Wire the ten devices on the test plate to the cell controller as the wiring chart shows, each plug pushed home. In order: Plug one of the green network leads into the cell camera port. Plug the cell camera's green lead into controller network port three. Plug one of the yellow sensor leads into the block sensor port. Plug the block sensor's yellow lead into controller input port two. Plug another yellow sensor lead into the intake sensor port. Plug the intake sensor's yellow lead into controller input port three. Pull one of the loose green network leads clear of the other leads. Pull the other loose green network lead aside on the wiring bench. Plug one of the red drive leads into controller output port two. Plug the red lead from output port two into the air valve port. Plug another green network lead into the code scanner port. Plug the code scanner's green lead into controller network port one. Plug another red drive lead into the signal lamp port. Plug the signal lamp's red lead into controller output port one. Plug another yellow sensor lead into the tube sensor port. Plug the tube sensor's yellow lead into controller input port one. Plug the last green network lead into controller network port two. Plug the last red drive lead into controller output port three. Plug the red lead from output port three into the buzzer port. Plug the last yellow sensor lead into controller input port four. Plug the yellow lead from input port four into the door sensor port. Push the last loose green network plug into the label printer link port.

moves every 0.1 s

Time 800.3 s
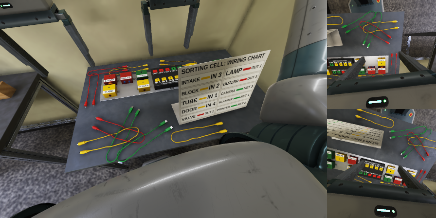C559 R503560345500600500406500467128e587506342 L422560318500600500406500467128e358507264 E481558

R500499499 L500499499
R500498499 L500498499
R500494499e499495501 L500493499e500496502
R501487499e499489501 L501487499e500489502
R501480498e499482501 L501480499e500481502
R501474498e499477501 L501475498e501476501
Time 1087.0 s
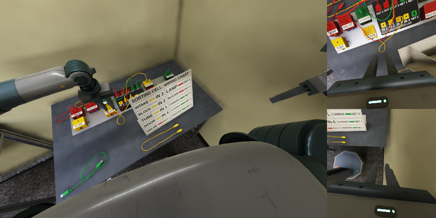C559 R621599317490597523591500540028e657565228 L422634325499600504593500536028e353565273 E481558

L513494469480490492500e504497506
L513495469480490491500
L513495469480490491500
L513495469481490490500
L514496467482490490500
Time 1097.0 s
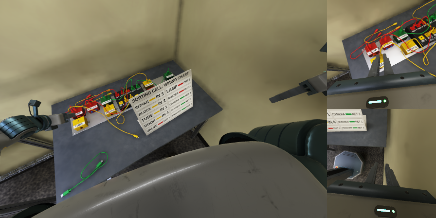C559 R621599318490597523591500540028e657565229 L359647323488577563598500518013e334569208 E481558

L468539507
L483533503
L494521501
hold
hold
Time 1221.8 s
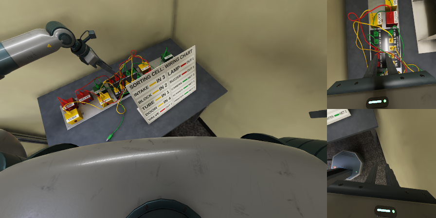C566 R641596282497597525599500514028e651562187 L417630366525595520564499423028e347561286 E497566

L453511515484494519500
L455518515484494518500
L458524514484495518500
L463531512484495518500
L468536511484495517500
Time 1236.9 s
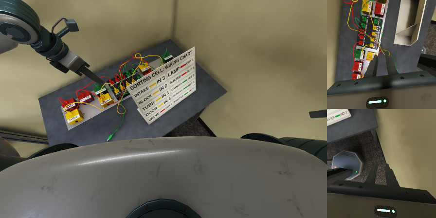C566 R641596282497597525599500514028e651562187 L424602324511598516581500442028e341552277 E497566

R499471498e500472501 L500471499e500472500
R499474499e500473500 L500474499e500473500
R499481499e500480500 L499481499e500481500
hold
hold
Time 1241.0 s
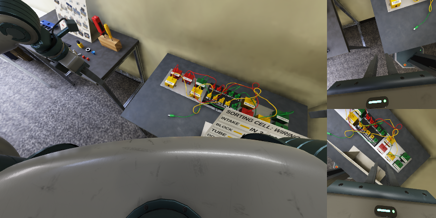C566 R641596282497597525599500513028e651562187 L424602324511598517581500442028e341552277 E497566

R493504516496508500500
R489508528494514500500
R485510537492518500500
R482512542491521500500e526479570
R479511543490521501500
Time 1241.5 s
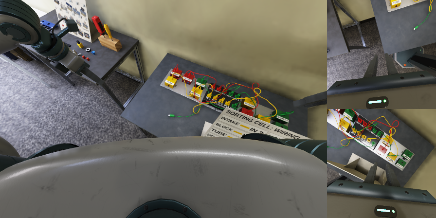C566 R635601296501599514600500490032e659554205 L424602324511598517581500442028e341552277 E497566

R476510541490521501500
R472509539490521502500
R465508538489520503500
R459507538487518504500
R451506537484515506500
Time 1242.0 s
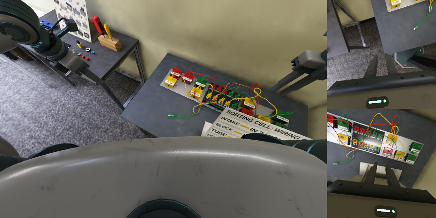C566 R622604313498600496592500462032e665548239 L424602324511598517581500442028e341552277 E497566

R445505536483513508500
R440503531482511509500e483493584
R438501527482510510500e480494577
R436499523482510511500e477496571
R435498521482510512500e475498564
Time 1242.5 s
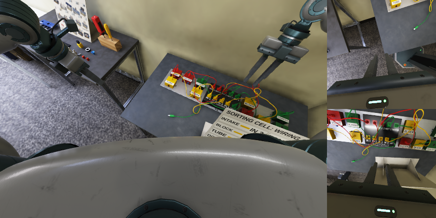C566 R596606326482594470585499447032e658545273 L424602324511598517581500442028e341552277 E497566

R434498520482510512500
R434498520483510513500
R434498519484510513500
R434500518484510514500
R434502516484510515500
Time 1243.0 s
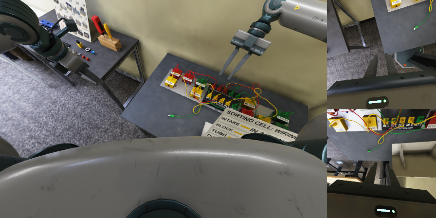C566 R568606334460578452577499436032e647547296 L424602324511598517581500442028e341551276 E497566

R434506514485511515500
R435514509486511514500
R436522503489512512500e479524523
R440532494495513506500
R446540487502514500500
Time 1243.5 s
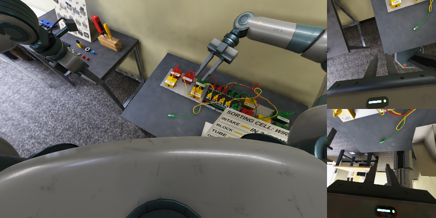C566 R541614337441562448565499424032e637556308 L424601323511598517581500442028e341551276 E497566

R454546479506515494500
R462551474508515491500
R469554471509516489500
R474556469509516488500
R477556468508515488500
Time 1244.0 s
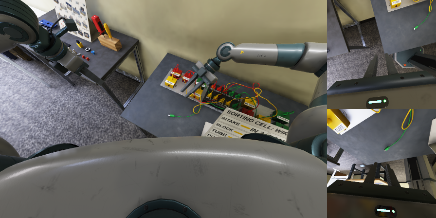C566 R525637326442575469546499411032e636561308 L424601324512598517581500442028e341551276 E497566

R478555466507515488500
R478554466506515488500
R478552467505514488500
R480544472504512490500
R484535478503509493500
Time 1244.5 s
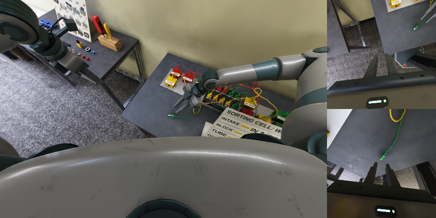C566 R516659313451586485528499404032e629569314 L424601324512598517581500442028e341551276 E497566

R491521487
R496510493
Re497500502
hold
hold
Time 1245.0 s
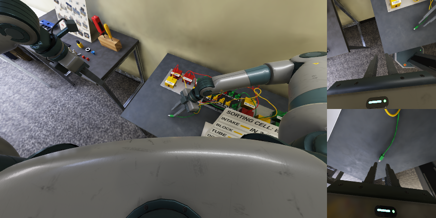C566 R515664311453587488525500403032e625575315 L424602324512598517581500442028e341552276 E497566

hold
hold
R501499499
hold
R502499499
R503500499
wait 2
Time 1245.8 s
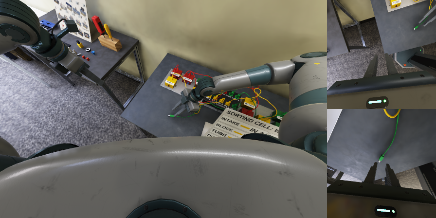C566 R515664311453587488525500403032e626574315 L424602324512598517581500442028e341552276 E497566

hold
R499503499500500504500
R497508498499500508500
R496512497497500512500
R495514497496501516500
R495515498495501518500
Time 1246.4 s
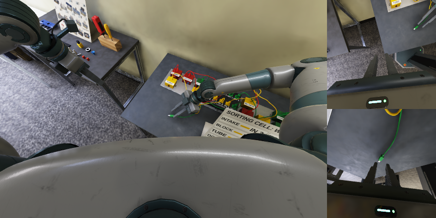C566 R514668310443581485525500403032e629577311 L424602324512598517581500442028e341552276 E497566

R496515499495501519500
R498516500496501518500
R499516501497502516500
R499516501499502511500e505527480
R499515500e501521487
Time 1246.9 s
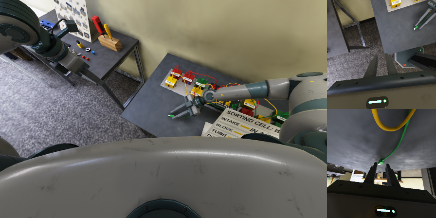C566 R513675310425564481523499403032e632587303 L424602324512598517581500442028e341552276 E497566

R500511499500500503500e498512495
R500505499500500501500e498506498
hold
hold
hold
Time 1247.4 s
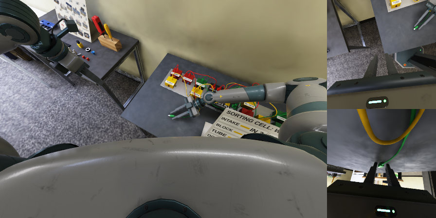C566 R513678310424562482523500403032e632590301 L424602324512598517581500442028e341552276 E497566

R500499499500500500468
hold
hold
hold
R500500499
hold
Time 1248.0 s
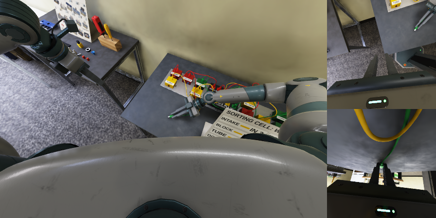C566 R513678310424562481523500403013e632590301 L424602324512598517581500442028e341552277 E497566

hold
R501485505501500499500
R502470511501499498500
R503458519502495496500
R504456523502489494500
R505459525502483494500
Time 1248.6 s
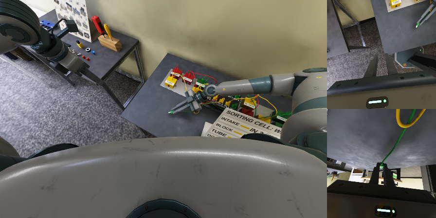C566 R513667316427565479528501404013e633580306 L424602324511598517581500442028e341552277 E497566

R505464525502480493500
R505468525502478493500
R505470525503477493500
R507471525504477494500
R508471524504477494500
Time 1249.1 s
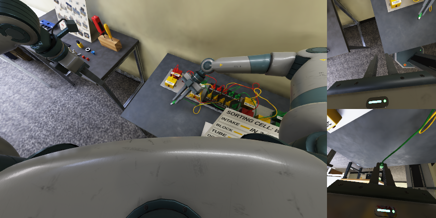C566 R516653327443573461557500418013e624570318 L424602324511598517581500442028e341552276 E497566

R511471521505477494500
R513470518505477494500
R516471513506477495500
R518472510506477495500
R518475506506477496500
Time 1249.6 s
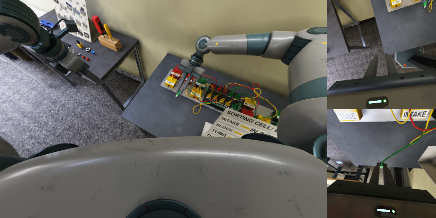C566 R521641334464580452581500441013e616561326 L424602323512598517581500442028e341552276 E497566

R518478503506477496500
R518480500506477496500
R518481499507477497500
R518482498507477497500
R517483496507477498500e493481505
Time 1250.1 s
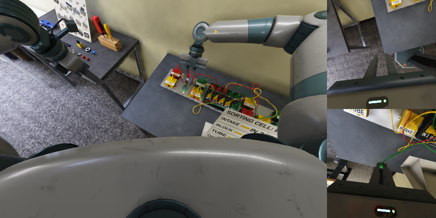C566 R529632335485586451596501472013e612552329 L424602323512598517581500442028e341552276 E497566

R518483496507478498500
R518484495507478499500
R519484494507477499500
R519484493507477500500
R519484493507477500500
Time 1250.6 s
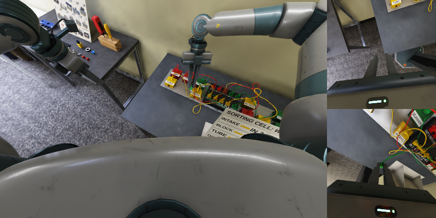C566 R536625334502591459600500505013e612545329 L424602323512598517581500442028e341552276 E497566

R519484493507478501500
R518485492507477502500
R519485492507477502500
R519486491506477502500
R519486491506478502500
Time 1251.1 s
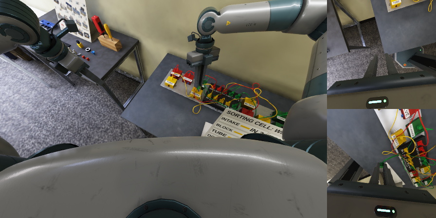C566 R544619331512595471592500538013e617540326 L424602323512598517581500442028e341552276 E497566

R519486491506478503500e515488488
R519485491506478504500
R519485491506477504500
R520485491505478504500
R520485491504481504500
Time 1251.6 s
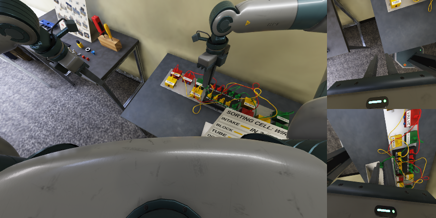C566 R552613327514598484575500567013e625535319 L424602323512598517581500442028e341552276 E497566

R519486491503485503500
R514490493502491502500
hold
hold
R500499499
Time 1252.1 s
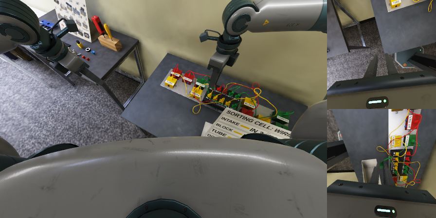C566 R557610325513599489565500576013e631534314 L424602324512598517581500442028e341552277 E497566

hold
hold
hold
B498497500
B493487499
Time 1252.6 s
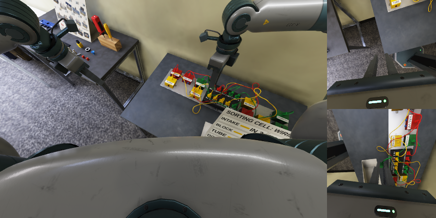C566 R557610325513599489565500576013e631534314 L424602323512598516581500442028e342551276 E497566

B487473497
B481460495
B477453494
B475450494
B477452494
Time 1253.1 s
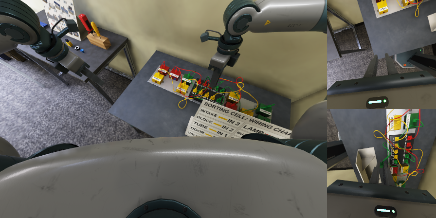C566 R557610325512599489565500576013e627534315 L424601323511598517581501442028e337551278 E497566

B480459495
B486471497
B493485498
hold
hold
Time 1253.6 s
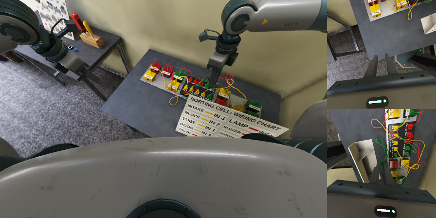C566 R556610326512599489565500576013e630534315 L423602324511598517581500442028e340552276 E497566

hold
hold
hold
hold
hold
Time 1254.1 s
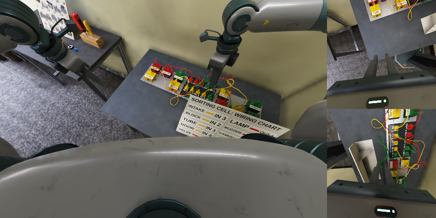C566 R557610325513599489565500576013e631534314 L424602324511598517581500442028e341552277 E497566

hold
hold
hold
hold
hold
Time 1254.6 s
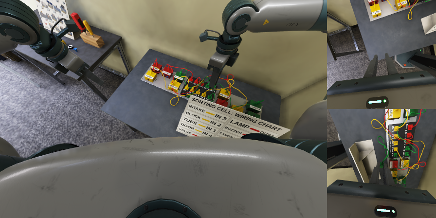C566 R557610325513599489565500576013e631534314 L424602324512598517581500442028e341552276 E497566

R502500499
R506501501501496501500
R512503503503492503500
R519505506504486506500
R526506508505482508500
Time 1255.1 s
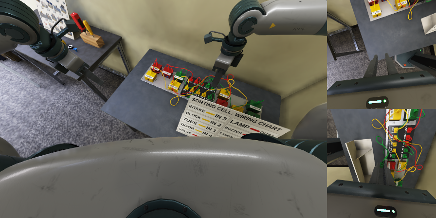C566 R562611327509599493556500583013e635536310 L424602323512598517581500442028e342551276 E497566

R530507509505480509500
R531508510505479509500
R531508510505479509500
R530508510504479509500
R530507510504479509500
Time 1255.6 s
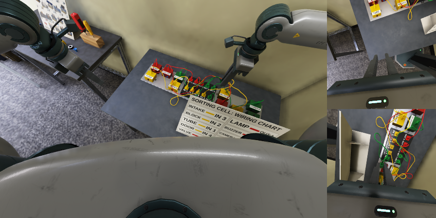C566 R574615332496600500528501596013e650542292 L424602324512598517581500442028e341552276 E497566

R530508510503478509500
R530508510502478510500
R530508510502478510500
R530508509501479510500
R531508508500479510500
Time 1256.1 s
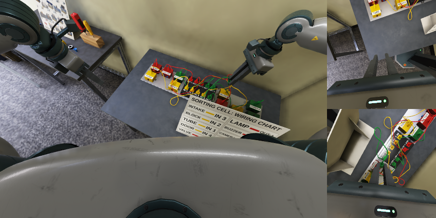C566 R587618336481598499496500600013e657546276 L424602324512598517581500442028e341552277 E497566

R531508506499479510500
R531508505499479510500
R531508504498478510500
R531508503498478509500e500501501
R531508501497478509500e499501506
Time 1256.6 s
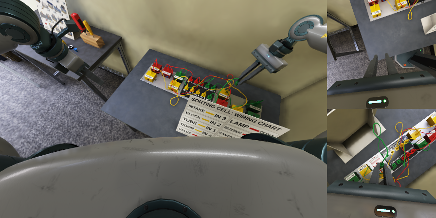C566 R601623339469594488465500594013e659548271 L424602324511598517581500442028e341552277 E497566

R532508499496479509500e497501509
R537510495496479508500
R543511491495478508500
R551513482495478507500
R555514473495478506500
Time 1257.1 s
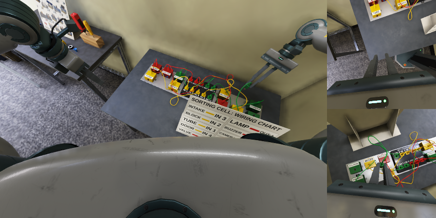C566 R619627335463588471437500578013e658550273 L424602324511598517581500442028e341552276 E497566

R556516464495478505500
R553518458494477505500
R549524455493478504500
R545531456493479504500
R537540459494483503500
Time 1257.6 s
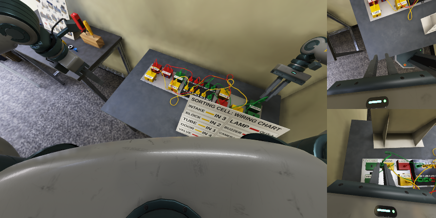C566 R640638318469582452416500555013e659553270 L424602324511598517581500442028e341552277 E497566

R530547464495487503500
R521547472496492502500e496512510
R514541479497495501500
R507526488
hold
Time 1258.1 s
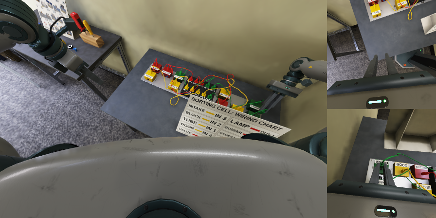C566 R648654309471579445411500546013e658557273 L424601324511598517581500442028e341551277 E497566

hold
hold
hold
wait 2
R499499499500499500500
hold
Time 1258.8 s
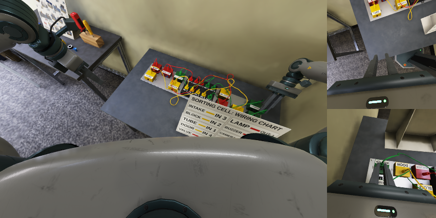C566 R648655308472579445411500545013e658557273 L424601324511598517581500442028e341551277 E497566

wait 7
R498498499
hold
hold
hold
R499500499
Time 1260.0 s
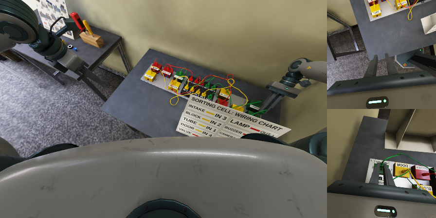C566 R648654308472579445411500545013e658557273 L424601324511598517581500442028e341551277 E497566

R498507500499501501500
R496514501
R496519501
R497520501
R499519499500500500500
